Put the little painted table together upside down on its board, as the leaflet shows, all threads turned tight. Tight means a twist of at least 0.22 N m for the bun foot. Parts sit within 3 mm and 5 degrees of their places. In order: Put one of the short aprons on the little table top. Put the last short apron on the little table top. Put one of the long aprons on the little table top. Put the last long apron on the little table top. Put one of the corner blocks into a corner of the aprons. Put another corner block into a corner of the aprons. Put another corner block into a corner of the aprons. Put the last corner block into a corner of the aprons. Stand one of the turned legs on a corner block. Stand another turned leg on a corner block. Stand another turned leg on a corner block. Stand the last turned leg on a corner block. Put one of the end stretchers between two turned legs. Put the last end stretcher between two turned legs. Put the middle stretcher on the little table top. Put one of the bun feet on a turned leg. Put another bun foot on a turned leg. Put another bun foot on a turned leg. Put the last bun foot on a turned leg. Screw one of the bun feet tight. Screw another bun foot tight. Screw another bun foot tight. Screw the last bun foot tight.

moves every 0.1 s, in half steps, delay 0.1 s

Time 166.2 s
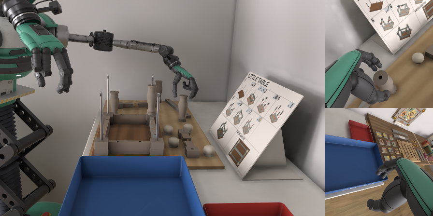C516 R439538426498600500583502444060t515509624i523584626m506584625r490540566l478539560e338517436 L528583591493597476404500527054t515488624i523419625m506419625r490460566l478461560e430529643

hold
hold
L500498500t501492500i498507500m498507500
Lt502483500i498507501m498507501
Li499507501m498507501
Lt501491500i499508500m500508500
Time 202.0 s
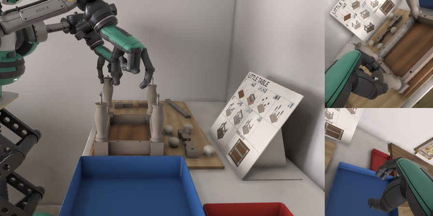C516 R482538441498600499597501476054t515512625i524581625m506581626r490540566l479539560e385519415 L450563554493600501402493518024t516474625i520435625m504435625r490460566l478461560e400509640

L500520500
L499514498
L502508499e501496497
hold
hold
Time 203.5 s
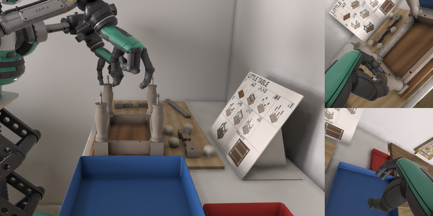C516 R482538441498600499597501476054t515512625i524581625m506581626r490540566l479539560e385519415 L450561554494600501402494518036t516481625i520429626m504429625r490460566l478461560e401510640

L500414500t499506499i503492500m502492500e496462495
L498422501e494464492
L498438501m501499500e496476495
L497468499e498488496
hold
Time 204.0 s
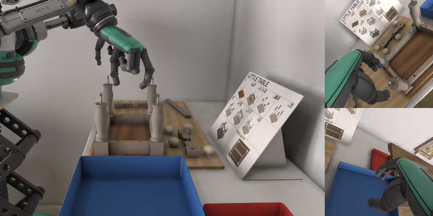C516 R482538441498600499597501476054t515512625i524581625m506581626r490540566l479539560e385519415 L450543554494600501402494518054t515488624i523419626m506419625r490460566l478461560e399502639

L500502500
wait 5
L501500502
hold
L500500500
hold
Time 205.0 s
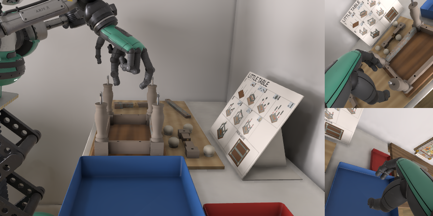C516 R482538441498600499597501476054t515512625i524581625m506581626r490540566l479539560e385519415 L450543554494600501402494518054t515488624i523419626m506419625r490460566l478461560e399502639

B503497500
B510490500
B519481501
B526474501
B529471501
B528472501
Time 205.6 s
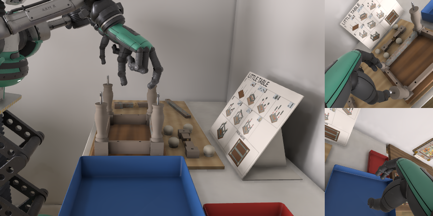C516 R489537436499600499597501476054t515512625i524581625m506581626r490540566l479539560e393519409 L457542549494600500402494518054t515488624i523419626m506419625r490460566l478461560e406502633

B522479501
B512489500
hold
hold
hold
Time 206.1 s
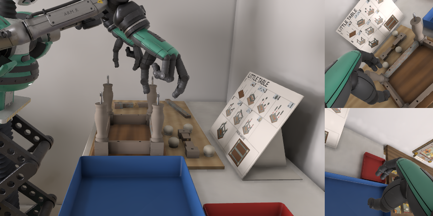C516 R501539427498600499597502476054t515512625i524581625m506581626r490540566l479539560e403519401 L469543539493600501402493518054t515488624i523419626m506419625r490460566l478461560e417502625

hold
hold
hold
hold
hold
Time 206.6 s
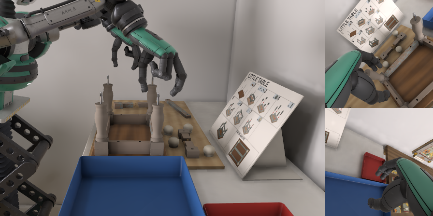C516 R500538427498600499597502476054t515512625i524581625m506581626r490540566l479539560e403519401 L468543540493600501402493518054t515488624i523419626m506419625r490460566l478461560e416502625

hold
hold
hold
Re497492497
Re497484497
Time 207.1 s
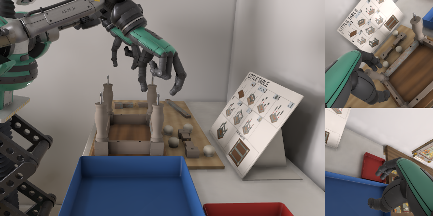C516 R500538427498600499597501476054t515512625i524581625m506581626r490540566l479539560e403519401 L468543540494600501402494518054t515488624i523419626m506419625r490460566l478461560e416502625

Re494482496
R498500501e493482499 Le499498498
hold
hold
hold
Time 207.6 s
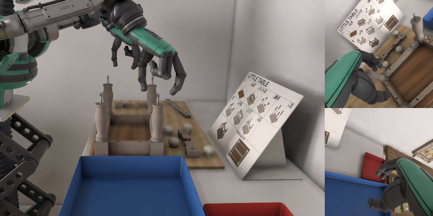C516 R500538427498600499597501476054t515512625i524581625m506581626r490540566l479539560e402515401 L468542540494600501402494518054t515488624i523419626m506419625r490460566l478461560e416501625

R501500502
hold
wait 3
R501500502
R501500502502498499500
R499500503
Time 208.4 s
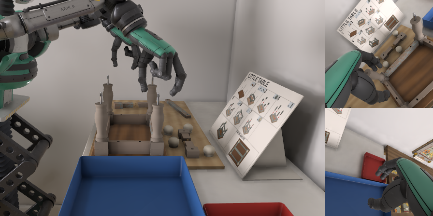C516 R500538428498600499597501476054t515512625i524581625m506581626r490540566l479539560e402515401 L468543540494600501402494518054t515488624i523419626m506419625r490460566l478461560e416501625

hold
hold
hold
R505496520499498503500t500504500i500496500m500496500 L500498524500496500500
R511492543t500505500i500495500m500495500 L502496552500492500500
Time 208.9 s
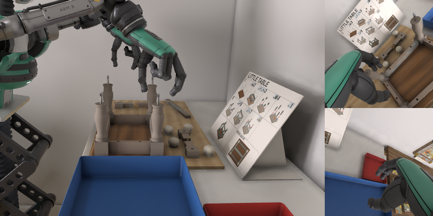C516 R500538428498600499597501477054t515512625i524581625m506581626r490540566l479539560e402516401 L468543540494600501402494517054t515488624i523419626m506419625r490460566l478461560e416501625

R519492575498494501500t500505500i500495500m500495500 L507496583499486498500
R525494597500490500500t500501500i500499500m500499500 L509496601499482498500
R528494608500490500500t500508499i500496500m500496499r500500499l500500499 L509496610501482497500e438516553
R530496607500490500500t500501500i500499500m500499500r500500501l499500500 L508496609502482499500e438512546
R529502606500488500500t500505499i500497499m500497499r499500500 L509494606502482499500e440514541
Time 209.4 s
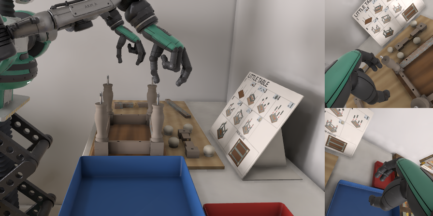C516 R506537451497600499599502484039t515520624i524575625m506574625r490540565l479539559e413513407 L470542564495600500400495504054t515488624i523419626m506419625r490460566l478461560e405505637

R528512604502488499500t500498500i500501500m500501500r500500501 L510494608502482499500e443518535
R527522602502490499500i500501500l501500500 L510494608501482497500e444518530
R525532601500490500500l501500500e547496549 L508496609501482497500e446516527
R524544595499490498500e542500549 L508496609502480499500
R523554588501490497500 L510496608502480499500
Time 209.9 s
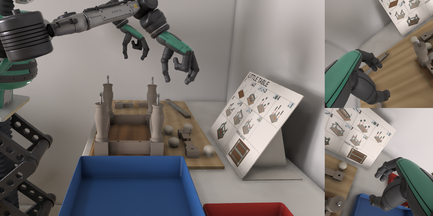C516 R513542478497600498600503494041t515519624i524575625m506575625r490540566l479539560e428511420 L473540593497600500401497487054t515488624i523419626m506419625r490460566l478461560e389510646

R522568582502492499500 L509496606502482499500
R520574577502492499500 L509496606501482497500
R518578573500492500500 L508494609501482497500
R517580571500494500500 L508494609501482497500
R519580570501494497500 L509494606501482497500
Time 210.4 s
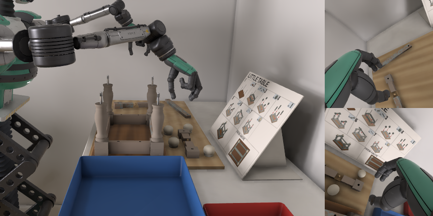C516 R519561499497600498600503501041t515519624i524575625m506575625r490540566l479539560e438516433 L476539622498600500405498470054t515488624i523419626m506419625r490460566l478461560e379514650

R519582570501492497500e522528554 L510496603500482500500
R518582569500492500500e521528561 L507496587500484500500
R518580569500492500500e519532566 L503496565502488499500
R517580569502494499500e517538569 L503498534
R517578565501494497500e513538571 L501498511
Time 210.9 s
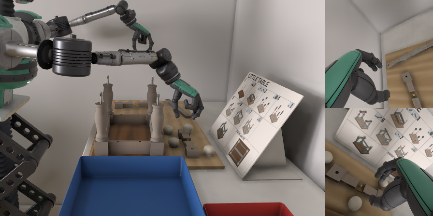C516 R524583518497600498600503508041t515519624i524575625m506575625r490540566l479539560e445525449 L478539645499600500410499457054t515488624i523419626m506419625r490460566l478461560e376515650

R512568545
R506550522499498498500
R503526505
R500508500
hold
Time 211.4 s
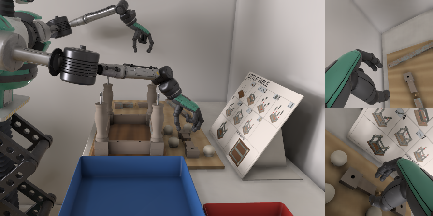C516 R526597526498600498599502510041t515519624i524575625m506575625r490540566l479539560e446532461 L478538645499600500410499457054t515488624i523419626m506419625r490460566l478461560e376515650

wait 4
R502498499
hold
L500500500
hold
hold
R497508499
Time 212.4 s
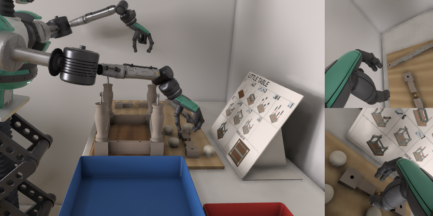C516 R527596526498600498599502510041t515519624i524575625m506575625r490540566l479539560e446532461 L478539645499600500410499457054t515488624i523419626m506419625r490460566l478461560e376515650

R497520499502498499500
R499532498
R500538496
R499534498
R497526499
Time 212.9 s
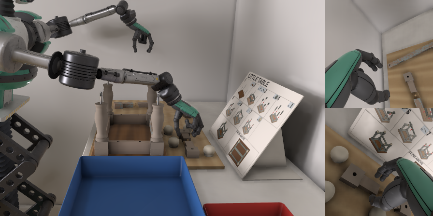C516 R526602526499600499599502511041t515519624i524575625m506575625r490540566l479539560e446536461 L478539645499600500410499457054t515488624i523419626m506419625r490460566l478461560e376515650

R498514501
hold
R500498500
hold
Rt501507500i497493500m498493500
Rt501514500i498494501m498493501
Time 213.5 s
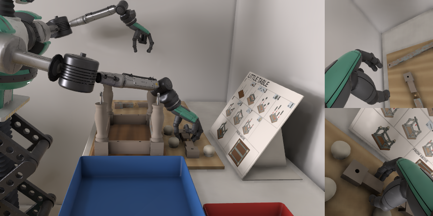C516 R526606526499600499599501511041t515519624i523575625m506575625r490540566l479539560e445537462 L478539645499600500410499457054t515488624i523419626m506419625r490460566l478461560e376515650

Ri499494501m499493501
Ri500494500m500494500
Rt501507500i500494500m500491499
Rt501511499i500494500m500490498
Rt501516497i499494500
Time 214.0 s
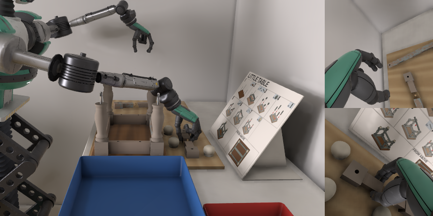C516 R526606526499600499599501511024t516528626i522567627m504567627r490540566l479539560e445537462 L478539645499600500410499457054t515488624i523419626m506419625r490460566l478461560e376515650

Rt501518496i499493500
Ri499492499
Rt500516496
hold
hold
R500476500
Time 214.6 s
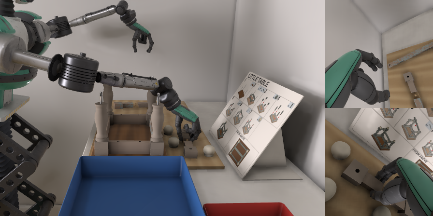C516 R526606526499600499599501511023t516529626i521567628m504567627r490540566l479539560e445537462 L478539645499600500410499457054t515488624i523419626m506419625r490460566l478461560e376515650

R499446498e505470487
R499412498500498500500e503454477
R493394494500494500500e502450471
R481386487500486500500e499452454
R469392477500476500500e491454438
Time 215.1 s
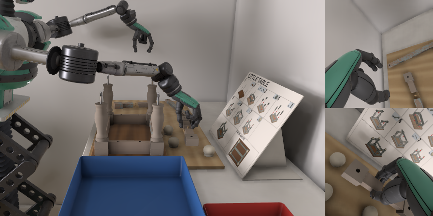C516 R526590525499600499599501513023t516529626i521567628m504567627r490540566l479539560e446529457 L479539645499600500410499457054t515488624i523419626m506419625r490460566l478461560e376515650

R460398470500468500500
R455400464500462500500
R449402462501460502500
R449402462499460503500
R450402464498460501500
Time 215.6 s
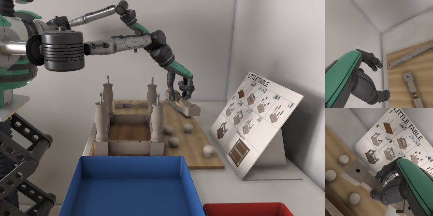C516 R515563517499600499591501541023t516529626i521567628m504567627r490540566l479539560e441519439 L478539645499600500410499457054t515488624i523419626m506419625r490460566l478461560e376515650

R448404464500458500500e470470450
R444412460501454502500
R440424455499452503500
R439446453498450501500
R437468454500448500500
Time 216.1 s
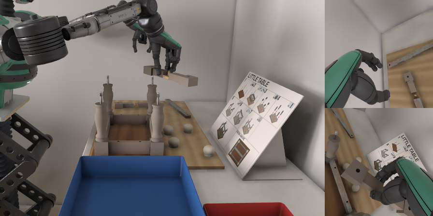C516 R501539507500600499568501573023t516529626i521567628m504567627r490540566l479539560e433513426 L478539645499600500410499457054t515488624i523419626m506419625r490460566l478461560e376515650

R436492452501448502500
R436506452499448503500
R436518452498448501500
R434526453500448500500
R434530453501448502500
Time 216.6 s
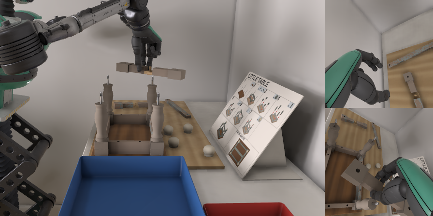C516 R484537495501600499527501596023t516529626i521567628m504567627r490540566l479539560e424517415 L478539645499600500410499457054t515488624i523419626m506419625r490460566l478461560e376515650

R438530456499450503500e468508473
R456536467499462503500
R476538482499478503500
R490526493
R497508499500498500500
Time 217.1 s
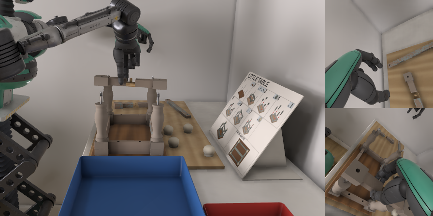C516 R471545486500600499490501600023t516529626i521567628m504567627r490540566l479539560e417521409 L478538645499600500410499457054t515488624i523419626m506419625r490460566l478461560e376515650

hold
hold
R499502498499498498500
R499504498501494497500
R499506498502492495500
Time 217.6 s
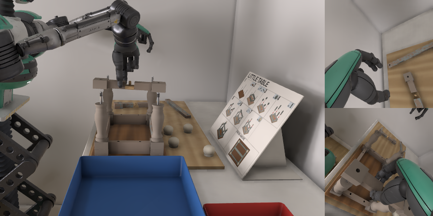C516 R470547485501600499489501599023t516529626i521567628m504567627r490540566l479539560e416521408 L478539645499600500410499457054t515488624i523419626m506419625r490460566l478461560e376515650

R500506500502492495500
R500506500
R500506500
R500508500
R500510500
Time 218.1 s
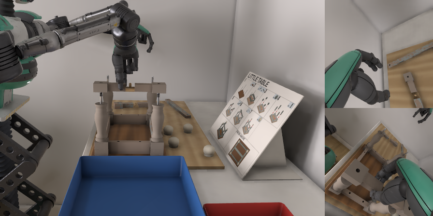C516 R471549485504600500484500599023t516529626i521567628m504567627r490540566l479539560e416522408 L478539645499600500410499457054t515488624i523419626m506419625r490460566l478461560e376515650

R497510499
R497510499
hold
hold
hold
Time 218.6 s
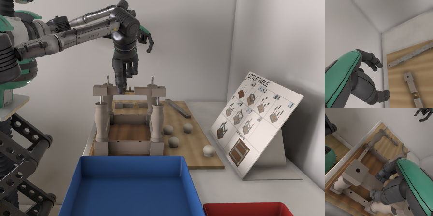C516 R470551485504600500484500599023t516529626i521567628m504567627r490540566l479539560e415523408 L478539645499600500410499457054t515488624i523419626m506419625r490460566l478461560e376515650

R501502502
R503504501
R503504501
R500502500
R501502502
